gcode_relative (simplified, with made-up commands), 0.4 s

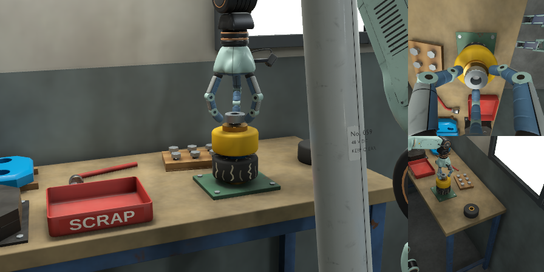R 473 87 165, 0 1 -100, -88 48 1, 55, tips 0 -36 146, 31 18 146, -31 18 147. Base. Camera -443 477 377, 91 -32 -25, -33 -94 -2

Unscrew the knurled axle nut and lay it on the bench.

G91 G1 X0.0 Y0.0 Z0.0 A-0.3 B0.5 C-46.5 S54.8
